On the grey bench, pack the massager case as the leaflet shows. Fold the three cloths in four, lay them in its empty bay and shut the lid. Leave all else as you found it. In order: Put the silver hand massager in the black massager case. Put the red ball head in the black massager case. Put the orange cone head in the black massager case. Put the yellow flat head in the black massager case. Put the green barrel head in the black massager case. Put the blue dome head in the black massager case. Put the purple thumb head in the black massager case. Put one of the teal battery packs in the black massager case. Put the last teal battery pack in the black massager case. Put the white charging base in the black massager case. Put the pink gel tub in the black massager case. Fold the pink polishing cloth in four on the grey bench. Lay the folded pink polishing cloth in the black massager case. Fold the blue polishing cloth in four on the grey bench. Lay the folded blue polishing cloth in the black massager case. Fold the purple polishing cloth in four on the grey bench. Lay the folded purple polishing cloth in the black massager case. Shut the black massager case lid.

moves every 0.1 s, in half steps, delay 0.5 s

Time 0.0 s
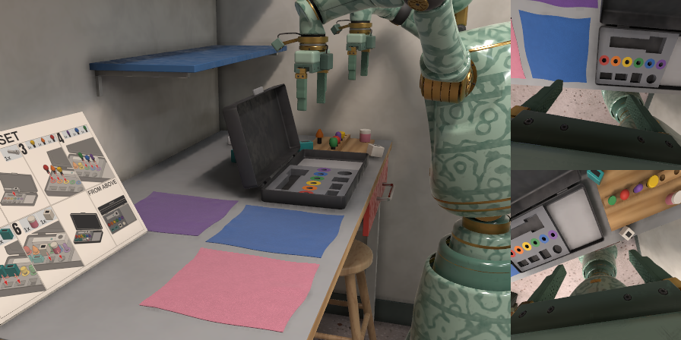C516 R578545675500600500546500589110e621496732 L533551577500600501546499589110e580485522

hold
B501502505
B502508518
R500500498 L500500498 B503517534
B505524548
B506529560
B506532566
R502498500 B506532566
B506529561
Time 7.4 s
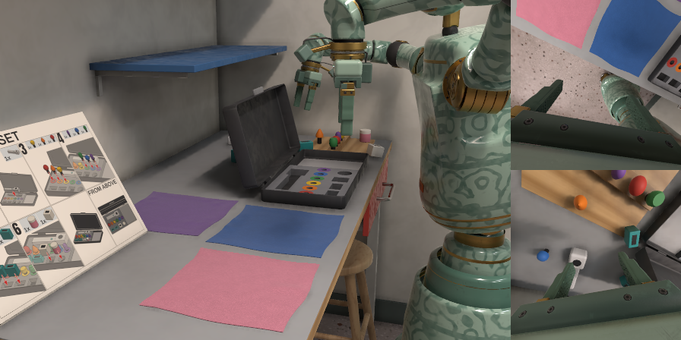C516 R536580734477597492530499405076e621531734 L542551510500600501510499599110e606485476

R445544523502536508500
R449542518500532508500
R467528511501520506500
hold
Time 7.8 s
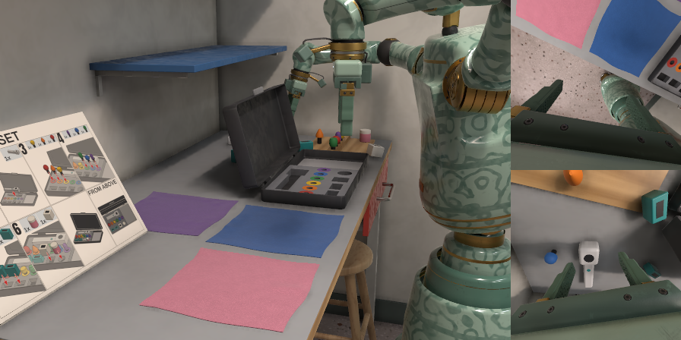C516 R524588739471596498505500400076e612530732 L542551510500600501510499599110e606485476

hold
hold
R494516501
R490532502500500500497
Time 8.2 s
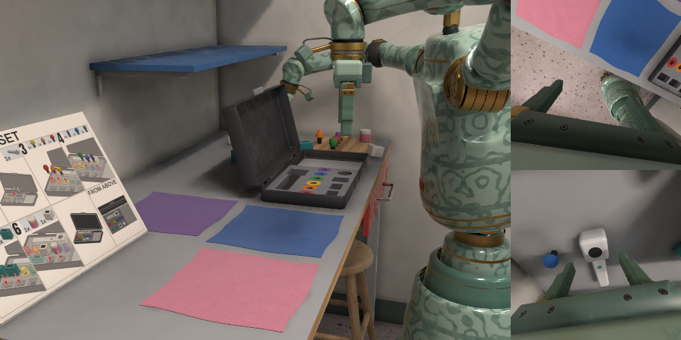C516 R514596743467594505483500401076e603531730 L542551510500600501510499599110e605485476

R490538500
R490536500
R490534500
R492532502
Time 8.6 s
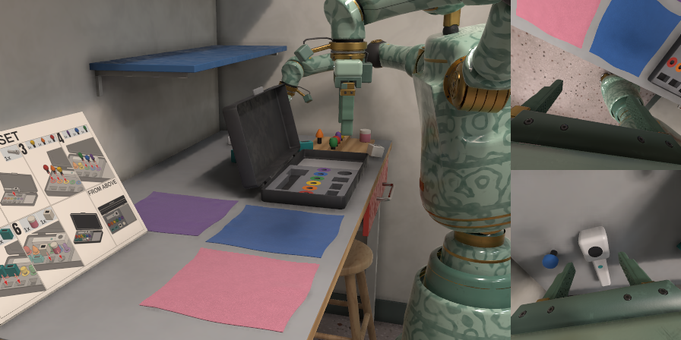C516 R514597743466594506483500401076e603532730 L542551510500600501510499599110e606485476

R496520501
R500506500
hold
R500498500500500500460
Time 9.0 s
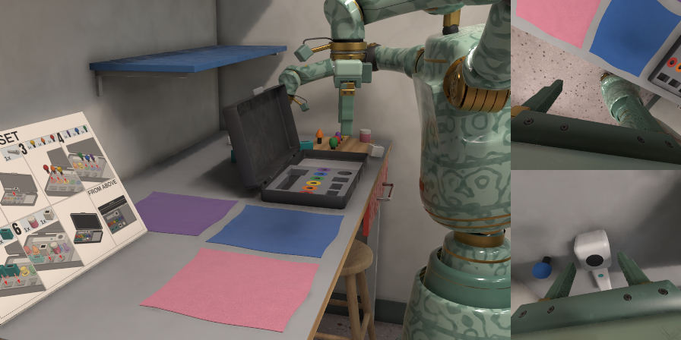C516 R511606744467594506483500402073e598535728 L542551510500600501510499599110e606485476

R500498500500500500460
R502498500500500500460
R502500500500500500490
R502500500500500500490
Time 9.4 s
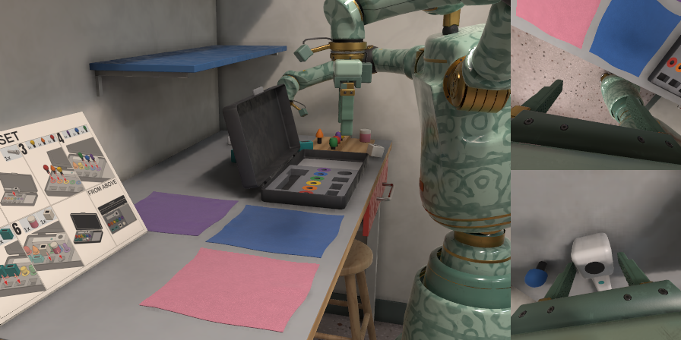C516 R511609744466594506483500402073e597536728 L542551510500600501510499599110e606485476

R502500500500500500490
hold
hold
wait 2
R504482499
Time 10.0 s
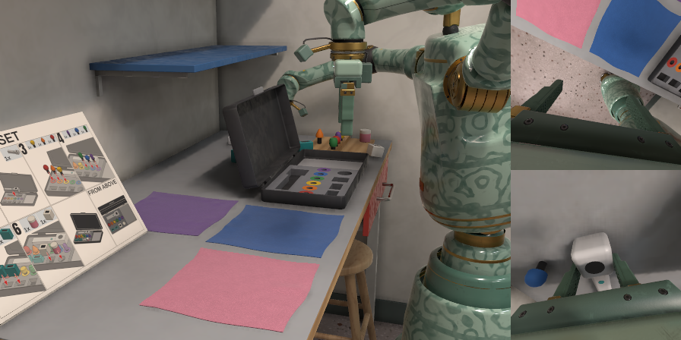C516 R510609744467594506483500402054e597536728 L542551510500600501510499599110e606485476

R507466496
R507458496
R509456496
R509458496
R507460496
R506474499
R502490500
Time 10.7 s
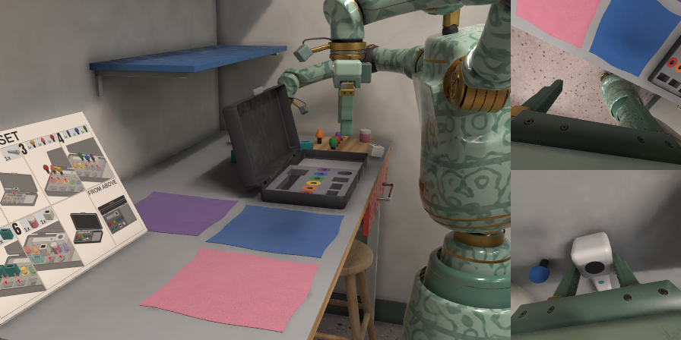C516 R512605743467594506483500402054e599534729 L542551510500600501510499599110e606485476

hold
hold
R542484494500498502500
R581470488500496502500
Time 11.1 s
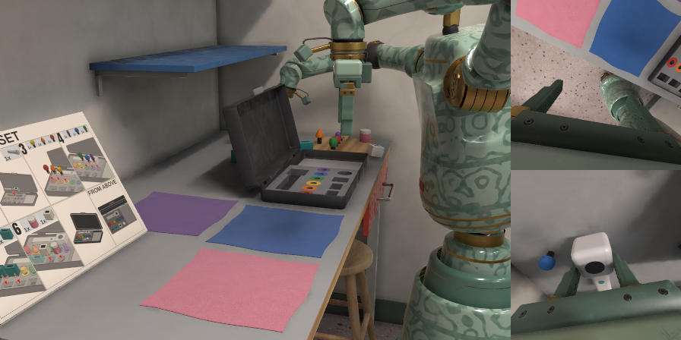C516 R513596743467594506483500401054e602531730 L542551510500600501510499599110e606485476

R595464483498496502500
R590468480498496500500
R584476479500494500500
R581480478500494500500
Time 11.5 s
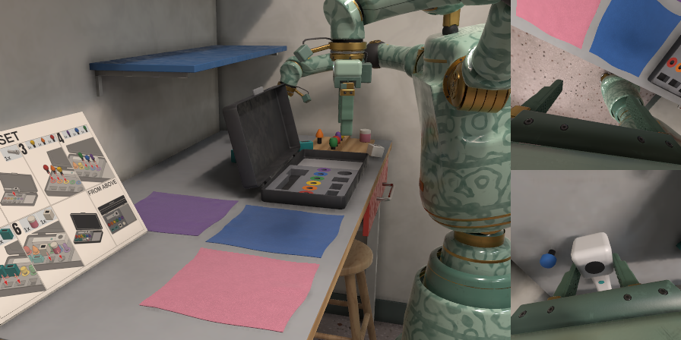C516 R514596742467594506483500401054e606531731 L542551510500600501510499599110e606485476

R581482476498492500500e578530495
R578486472498486500500e575536489
R579492468500476500500e575538485
R582492461500468500500
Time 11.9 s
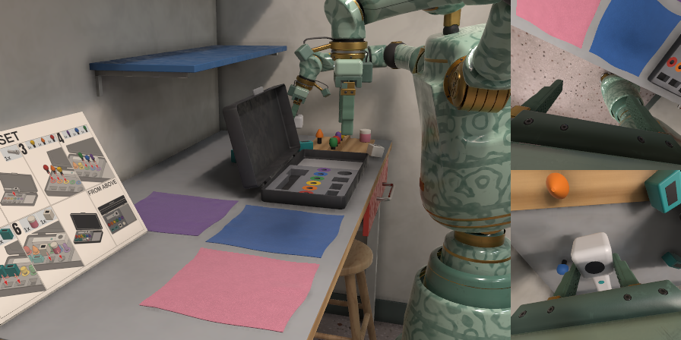C516 R534589739466594505486500401054e627534734 L542551510500600501510499599110e605485476

R583494457498464500500
R579496456500464500500
R569496456500464500500
R558496454500462500500e546516476
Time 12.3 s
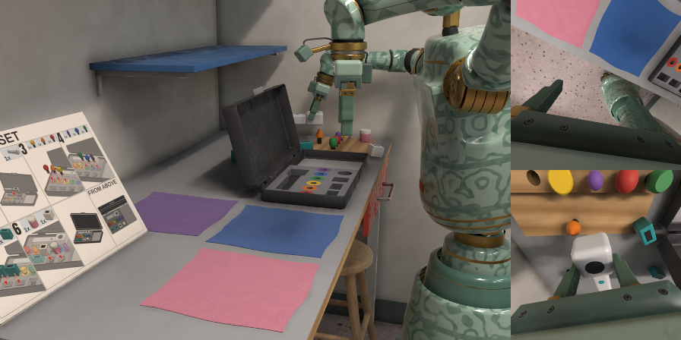C516 R551587734465594502495500400054e644541732 L542551510500600501510499599110e606485476

R541496459500462500500
R521496461498464500500
R502498461498464500500
R491500455500464500500
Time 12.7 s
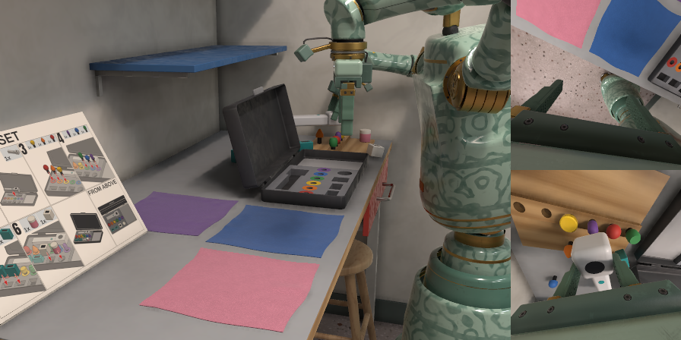C516 R568586725466594493521501402054e660546727 L542551510500600501510499599110e606485476

R483500444500464500500
R479500435500464502500
R476502429498464502500e453492518
R473504424498464500500e441490520
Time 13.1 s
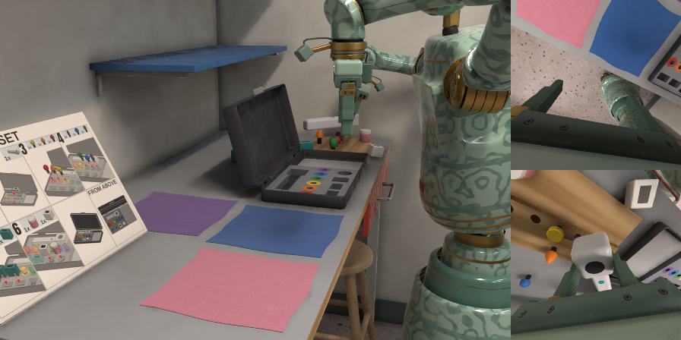C516 R575586716470594484548500412054e662546725 L542551510500600501510499599110e606485476

R470502420498464500500e429482520
R470502420498466502500
R470504422498470502500
R469502427500476500500
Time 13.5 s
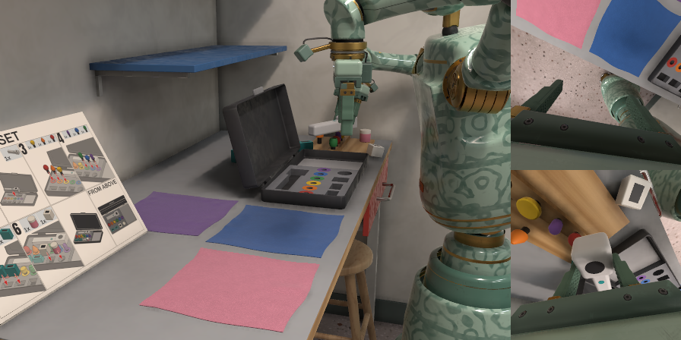C516 R571586703475594477570501429054e654543729 L542551510500600501510499599110e606485476

R461502428498484500500
R453502430498490502500
R447502429498494502500
R443502428498494500500
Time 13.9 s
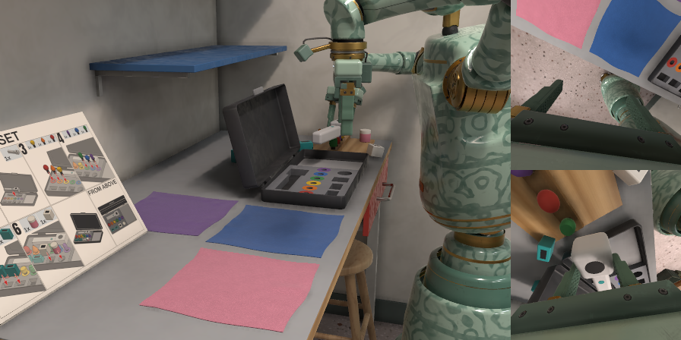C516 R564588686483594471586500450054e637538734 L542551510500600501510499599110e606485476

R441502428498492500500e396474472
R439502429498492502500e396476460
R441504428498494502500
R445506427498494502500
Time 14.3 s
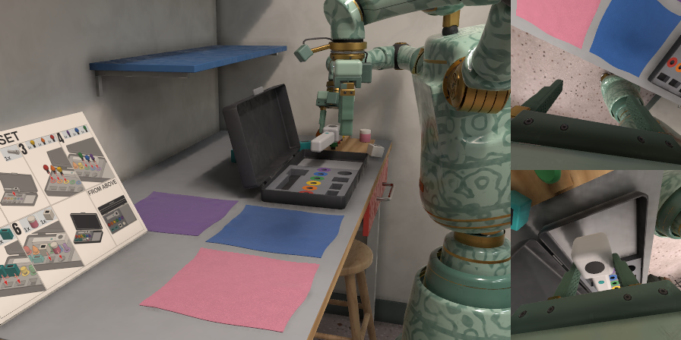C516 R555589670486594469592501460054e615531733 L542551510500600501510499599110e606485476

R453510428
R458516425498498502500
R462526424
R466530431
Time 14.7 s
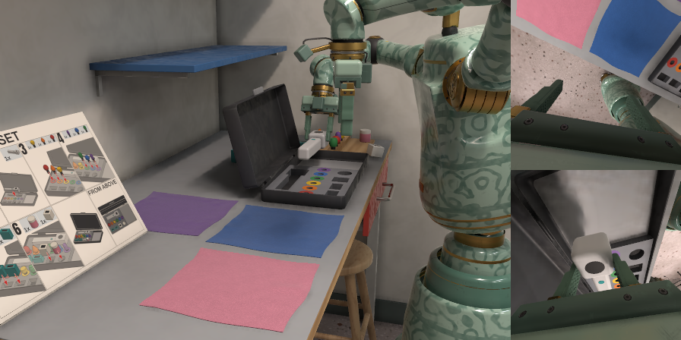C516 R542590654489594468594500466054e592527725 L542551510500600501510499599110e606485476

R480520459498500500500
R493504487
hold
hold
